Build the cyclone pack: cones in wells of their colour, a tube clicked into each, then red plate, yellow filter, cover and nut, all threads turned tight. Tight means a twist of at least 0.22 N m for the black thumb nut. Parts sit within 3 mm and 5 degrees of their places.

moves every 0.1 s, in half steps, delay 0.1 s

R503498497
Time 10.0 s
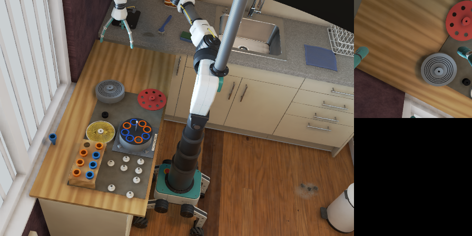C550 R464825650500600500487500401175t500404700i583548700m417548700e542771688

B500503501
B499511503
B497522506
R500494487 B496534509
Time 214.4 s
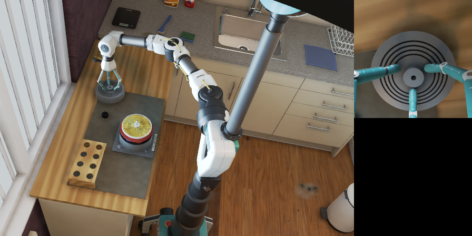C550 R456886615505599491574503568050t500468699i527515700m473516700e539793600

Rt500508500i495497500m504497500
Rt500505500i495497500m504497500
Rt500505500i495497500m505497500
Rt500504500i496498500m505498500
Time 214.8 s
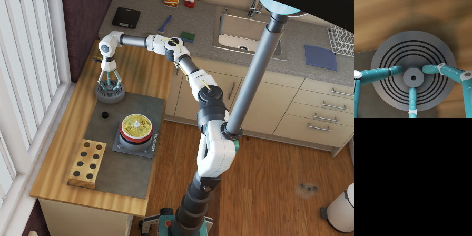C550 R456887615504599491574503568039t500475699i522512700m477513700e539793600

Rt500505499i494497498m506497498
Rt500514496i482490494m517491494
Rt500520493i473485489m525485490
R503492497t500518494i475486490m523487491
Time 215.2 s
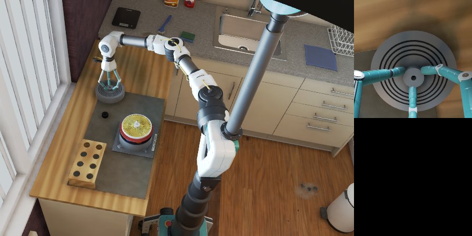C550 R456887615504599491574503568030t500479699i519511699m481511699e539793600

R505476493
R507456486t500515495i476486491m521488492
R520436463m521489492
R536422437502500501500i477486491
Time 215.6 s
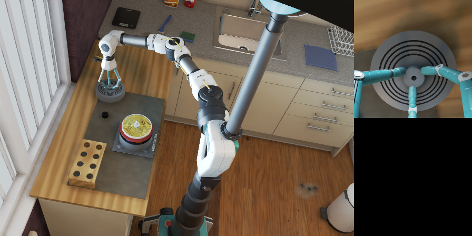C550 R457882613504599491574503568030t500480698i519512699m481510699e541791601

R551412410504500501500t500516495i475484490m524488491
R561410395504500501500t500518494i473483488m526487490
R565408383504500501500
R568412380504500501500
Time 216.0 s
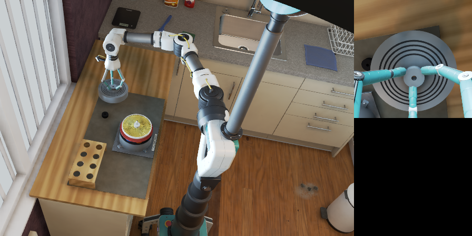C550 R464870600503600493574502568030t500480698i519511699m481511699e552787605

R567412378504500501500
R569414378
R568414380504500501500
R568416380
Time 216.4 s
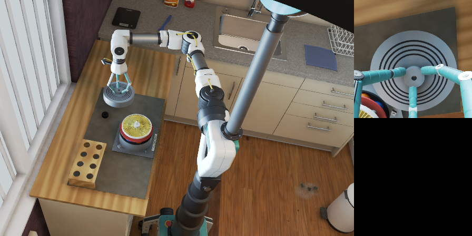C550 R474857582502600495574502568030t500480698i519511699m481511699e559784607

R569418378504500501500
R570424375
R572432371504500501500
R572442369
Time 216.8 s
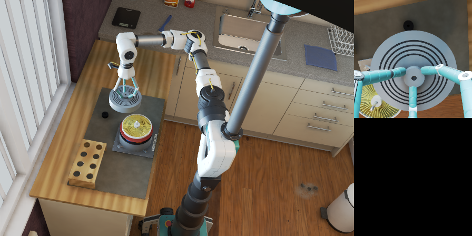C550 R484846564501600497574501568030t500480698i519511699m481511699e561783607

R572456369504500501500
R572470375504500501500
R565486388i472483488m526488489
R555498405
